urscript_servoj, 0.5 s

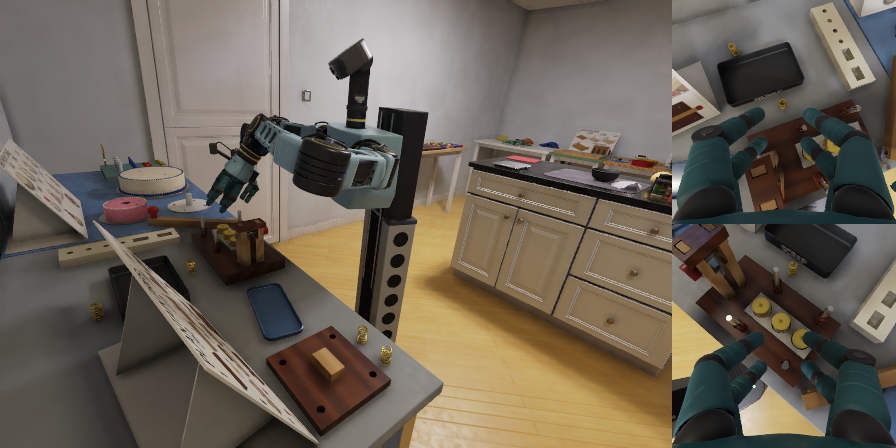R joints 93 57 -89 130 -95 58 -75, 420 -55 159, 28 50 -82, 88 -48 0, 39, tips 19 -28 131, 19 27 131, -19 28 131, -19 -28 131. L joints 102 48 -88 129 -112 89 -8, 471 130 207, 57 2 -82, 2 -100 0, 39, tips 19 28 131, 19 -28 131, -19 -27 131, -19 27 131. Torso joints 631. Base. Camera 425 983 494, -30 -88 -38, -95 29 7
servoj([1.6234, 0.9878, -1.5502, 2.2717, -1.6545, 1.0065, -1.3105]) # right
rq_move(166) # right
set_thumb([0.019, -0.028, 0.131]) # right
set_index([0.019, 0.027, 0.131]) # right
set_middle([-0.019, 0.028, 0.131]) # right
set_ring([-0.019, -0.028, 0.131]) # right
servoj([1.7871, 0.8405, -1.5404, 2.2513, -1.9461, 1.5466, -0.1402]) # left
rq_move(166) # left
set_thumb([0.019, 0.028, 0.131]) # left
set_index([0.019, -0.028, 0.131]) # left
set_middle([-0.019, -0.027, 0.131]) # left
set_ring([-0.019, 0.027, 0.131]) # left
set_torso([0.631])
set_base([0.000, 0.000, 0.0000])

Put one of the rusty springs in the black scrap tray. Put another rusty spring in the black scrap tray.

servoj([1.4746, 0.9801, -1.6501, 2.2543, -1.8731, 0.8881, -1.2909]) # right
rq_move(161) # right
set_thumb([0.019, -0.029, 0.131]) # right
set_index([0.019, 0.029, 0.131]) # right
set_middle([-0.019, 0.029, 0.131]) # right
set_ring([-0.019, -0.029, 0.131]) # right
servoj([1.6160, 0.6726, -1.6897, 2.1255, -2.2054, 1.4394, -0.0254]) # left
rq_move(159) # left
set_thumb([0.019, 0.029, 0.131]) # left
set_index([0.019, -0.029, 0.132]) # left
set_middle([-0.019, -0.029, 0.131]) # left
set_ring([-0.019, 0.029, 0.132]) # left
set_base([0.000, 0.000, -0.0002])
